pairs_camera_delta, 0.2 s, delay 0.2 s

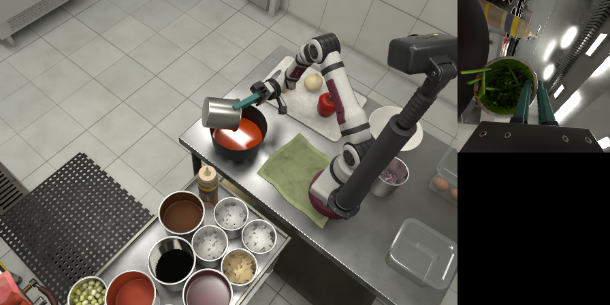R 21 -138 1168, -76 45 -47, 32 -36 -87, 12. Camera 1156, 3 -50 -86

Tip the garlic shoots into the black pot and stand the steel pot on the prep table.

position x=+18 y=+4 z=+5 rotation rx=+1.2 ry=-10.2 rz=+7.1 grip=-12
